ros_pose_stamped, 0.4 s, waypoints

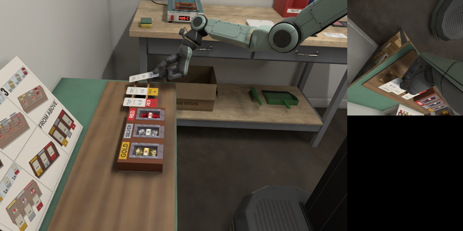R 717 -262 79, 88 38 -27, -35 15 -92, 0, tips 20 47 148, 23 62 150, 8 53 81, -13 50 72. Base. Camera 635 721 613, 0 -80 -61, -100 -4 5
pose: {position: {x: 0.7168, y: -0.2622, z: 0.0785}, orientation: {x: -0.598, y: 0.528, z: -0.256, w: 0.546}}
gripper: {position: 0.0000}
thumb: {thumb_x: 0.0197, thumb_y: 0.0472, thumb_z: 0.1483}
index: {index_x: 0.0226, index_y: 0.0618, index_z: 0.1500}
middle: {middle_x: 0.0080, middle_y: 0.0528, middle_z: 0.0807}
ring: {ring_x: -0.0133, ring_y: 0.0495, ring_z: 0.0718}
base: {forward: 0.0000, left: 0.0000, turn_left: 0.000}

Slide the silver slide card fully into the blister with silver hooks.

pose: {position: {x: 0.7174, y: -0.2625, z: 0.0871}, orientation: {x: -0.588, y: 0.513, z: -0.271, w: 0.563}}
thumb: {thumb_x: 0.0196, thumb_y: 0.0496, thumb_z: 0.1473}
index: {index_x: 0.0232, index_y: 0.0580, index_z: 0.1488}
middle: {middle_x: 0.0081, middle_y: 0.0522, middle_z: 0.0813}
ring: {ring_x: -0.0132, ring_y: 0.0490, ring_z: 0.0722}
base: {forward: -0.0001, left: 0.0000, turn_left: 0.000}
